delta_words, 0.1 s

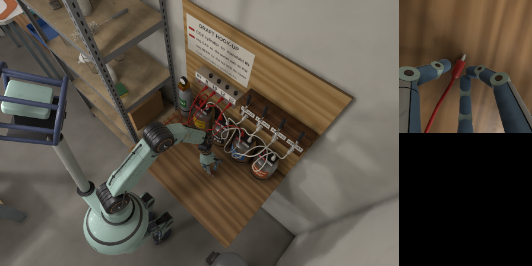R 62 1400 533, 15 91 -39, -88 -5 -48, 19, tips 0 -34 146, 8 5 147, -9 5 147. Base. Camera 1444, 0 87 49, 100 0 0

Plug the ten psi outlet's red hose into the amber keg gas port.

R left 6 down 11 near 4 tipaway 3 cw 1 tipleft 1 close 1t500501500i501499500m500500500
